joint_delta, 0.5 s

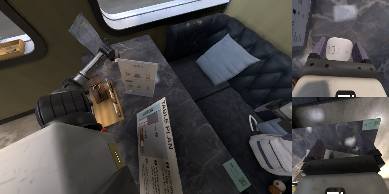R joints 89 27 -72 90 77 -102 63, 599 -122 1080, 23 -2 -97, -7 -100 0, 94. L joints -24 45 41 99 27 -76 44, 293 737 810, 25 51 -83, 90 -44 1, 72. Torso joints 287. Base. Camera 190 51 1414, 21 35 -91, 86 -51 0

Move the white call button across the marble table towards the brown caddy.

R500499500499499500500500 L436385529625412448588492 B500500500
